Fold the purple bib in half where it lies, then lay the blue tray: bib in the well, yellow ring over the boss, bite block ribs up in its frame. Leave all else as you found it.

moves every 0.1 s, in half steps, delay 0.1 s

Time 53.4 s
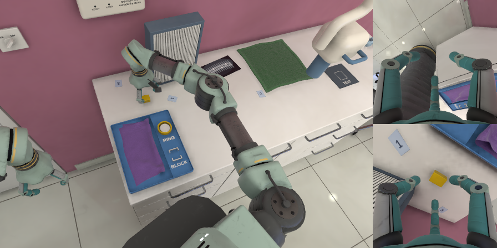C559 R472697406506599514406510469067t500458646i536521647m464521647e530636361 L409684306497600497459501591068t500542646i536479647m463479647e390632240

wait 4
R501508496498500500500t500501500i498499500m502499500
R501520496494500503500t500504500i494496499m506496499
R501536494490500503500t500503500i497498500m503498500
R501544496489500506500t500503499i496498499m504498499
R501544496489500506500t500507499i491495498m509495498
R504534497t500502500i497499500m502499500
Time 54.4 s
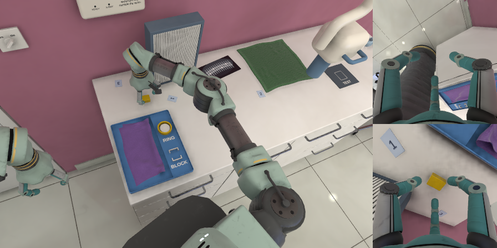C559 R472702406504599510405507468059t500462646i532518646m468519646e529639360 L409684306497600497459501591068t500542646i536479647m463479647e390632240

R503522495494500503500t500505500i493496499m507496499
Rt500498501i505503501m496502501
R501500496m496502501
Ri505503501
hold
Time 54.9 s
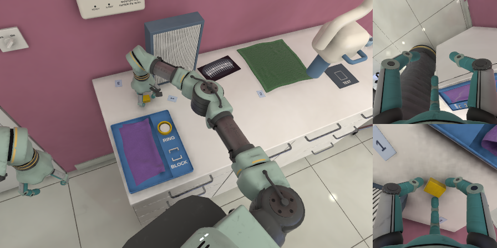C559 R472707406502600506405504468053t500465646i530517646m471517646e527642360 L409684306497600497459501591068t500542646i536479647m463479647e390632240

Rt500499500
Rt500509500i493496500m507496500
Rt500512500i490494500m510494500
Rt500512500i490494500m511494500
Rt500512500i490494500m511494500
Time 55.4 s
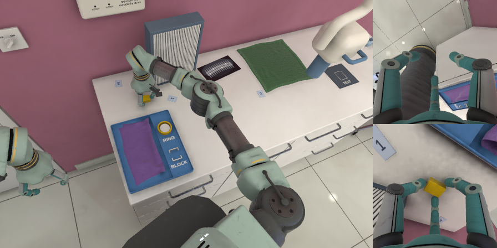C559 R472707406502600506405504468041t500473647i525515647m475514647e527642359 L409684306497600497459501591068t500542646i536479647m463479647e390632240

Rt500505500i496497500m505497500
Rt500501499i497499499m502499499
Rt500504497i492496496m508496496
Rt500509495i487493493m513493493
Rt500510496i485493493m515492493
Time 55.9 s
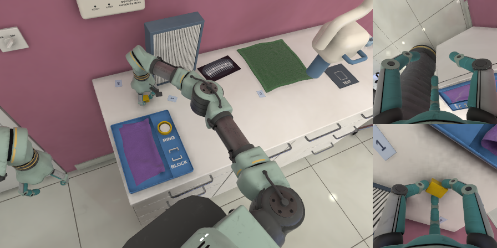C559 R472707406502600506405504468031t500478646i521512647m479512647e527642359 L409684306497600497459501591068t500542646i536479647m463479647e390632240

hold
Rm514493494
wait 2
R505474491506500497500
R508450485510496497500
R519428463511476492500
R532424439509450491500
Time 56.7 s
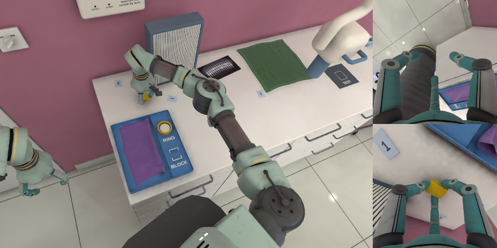C559 R472703405503600509406506467029t500479646i521512646m480511646e529641360 L409684306497600497459501591068t500542646i536479647m463479647e390632240

R548436411505428491500
R560450393501416492500m515494494
R570468377497408496500
R574482367494404497500
R580494360490400499500
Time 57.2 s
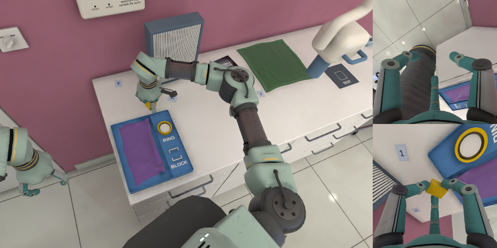C559 R482692386502599514435512425029t500479646i521512646m480511646e548632366 L409684305497600497459501591068t500542646i536479647m463479647e390632240

R579498356488400500500
R577498358486400500500
R575498358488400500500
R569504371490408499500
R561512385494418499500
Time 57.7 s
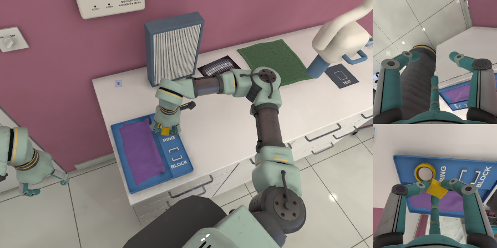C559 R497692358495600506498506400029t500479646i521512646m480511646e568631366 L409684306497600497459501591068t500542646i536479647m463479647e390632240

R546516411496438499500
R533516435498454500500
R521512461500472500500t500508497i485495494m515494493
hold
R505502491500494500500
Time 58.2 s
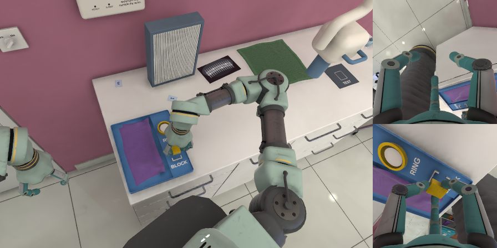C559 R505695342494600502536504407029t500479646i521512646m480512646e575633365 L409684306497600497459501591068t500542646i536479647m463479647e390632240

hold
hold
hold
R500496498
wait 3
Rt500507497m516495493
R500498498
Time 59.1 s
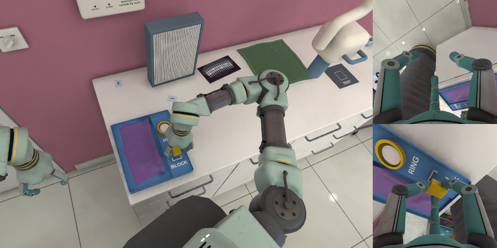C559 R506695342494600502537504407029t500479646i520512646m480512646e575633365 L409684306497600497459501591068t500542646i536479647m463479647e390632240

hold
hold
R500500498500500498500
R502504500499500494500
R504508499499500490500
R506510499497500490500
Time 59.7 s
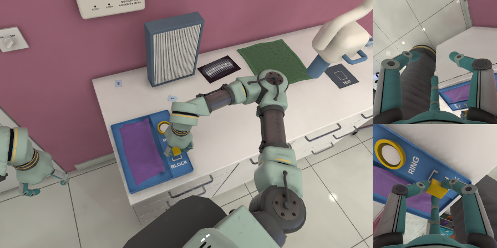C559 R505695342495600502537504407029t500479646i521512646m480512646e574633366 L409684306497600497459501591068t500542646i536479647m463479647e390632240

R506510497496498488500
R504512497496498486500
R500512498498500484500
R498512498498500482500
R496512499498500484500
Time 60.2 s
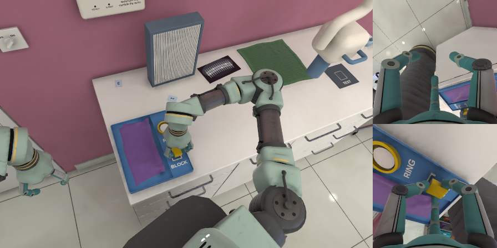C559 R506698342503600499538498408029t500479646i521512646m480512646e570633366 L409684306497600497459501591068t500542646i536479647m463479647e390632240

R498512498496500486500
R498512498497500490500
R500514498
R500510498
R496506501
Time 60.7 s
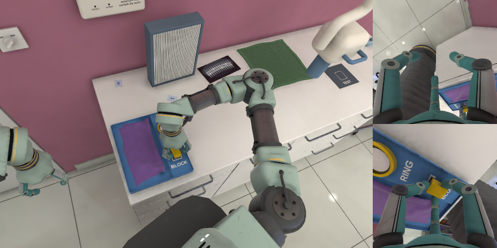C559 R506701342513599497537492408029t500479646i521512646m480512646e564634366 L409684306497600497459501591068t500542646i536479647m463479647e390632240

R494500501t500506498i484495493
R492498501
R494498501502500502500
R496498501503500504500
R498500500503500510500
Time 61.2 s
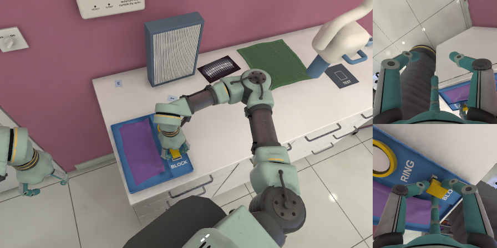C559 R505702343513599497537492408029t500479646i521512646m480512646e563634366 L409684306497600497459501591068t500542646i536479647m463479647e390632240

R502500500504500516500
R504502499505500522500t500505498
R506502497505500524500
R508504497505500522500
R508502497504500518500
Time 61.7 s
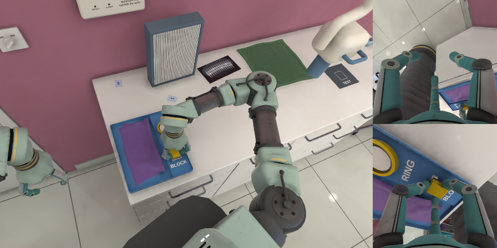C559 R505703343503600500538499407029t500480646i521513646m480512646e569636366 L409684306497600497459501591068t500542646i536479647m463479647e390632240

R506502497504500512500m516495493
hold
R502498498501500504500
hold
hold
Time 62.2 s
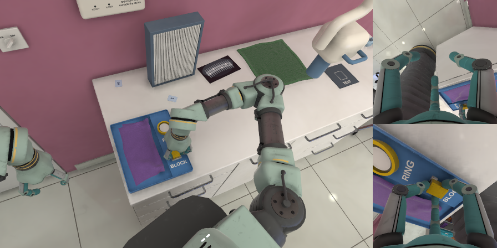C559 R505704343494600502538504408029t500480646i521513646m480512646e574638365 L409684306497600497459501591068t500542646i536479647m463479647e390632240

hold
Rt500503499i489497496m511496496
Rt500501500i497499499m503499499
Rt500499500i501501500m499501500
R500498498t500498500i502501500m498501500
Rt500496500i503502500m497502500
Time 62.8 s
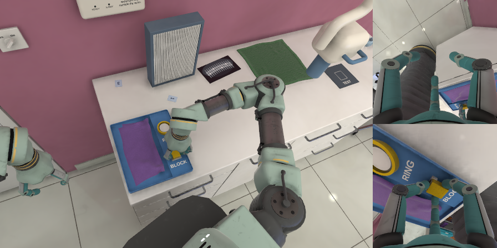C559 R505704343494600502538504408031t500479646i522513647m479513647e575638365 L409684306497600497459501591068t500542646i536479647m463479647e390632240

Rt500493500i504503500m496503500
Rt500492500i506503500m495503500
Ri503502500m496502500
Rt500496500
hold
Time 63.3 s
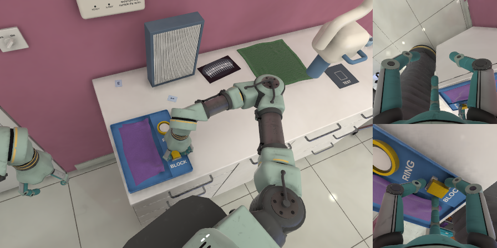C559 R505704343494600502538504407046t500470646i528516647m474516647e575638365 L409684306497600497459501591068t500542646i536479647m463479647e390632240

hold
hold
R502472498
R502444498
R500406498
R502382498
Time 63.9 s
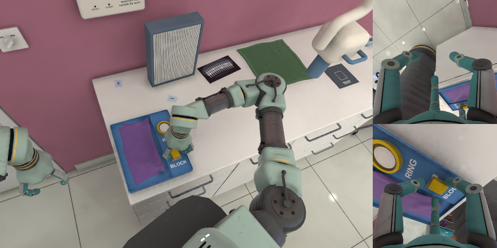C559 R505699343494600502538504407048t500468646i528516647m473516647e575636365 L409684306497600497459501591068t500542646i536479647m463479647e390632240

R500368498
R502366498
R500384498
R500406498
R501442496
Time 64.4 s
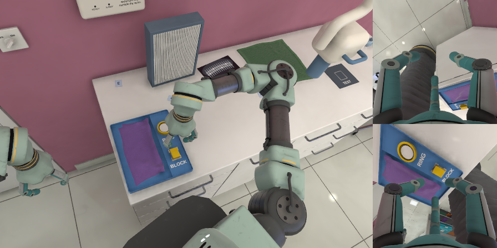C559 R505674343493600502538504408048t500468646i528516647m473516647e575622365 L409684306497600497459501591068t500542646i536479647m463479647e390632240

R502470498
hold
hold
hold
hold
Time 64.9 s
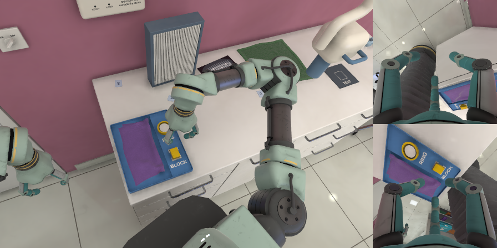C559 R505669343494600502538504408048t500468646i528516647m473516647e575618364 L409684306497600497459501591068t500542646i536479647m463479647e390632240

hold
hold
hold
hold
hold
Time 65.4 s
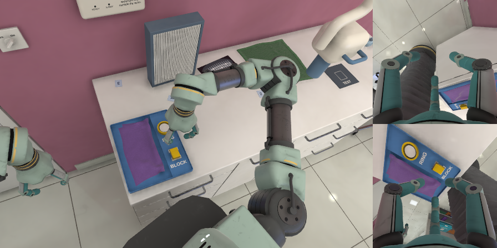C559 R505669343494600502538504408048t500468646i528516647m473516647e575618364 L409684306497600497459501591068t500542646i536479647m463479647e390632240

done
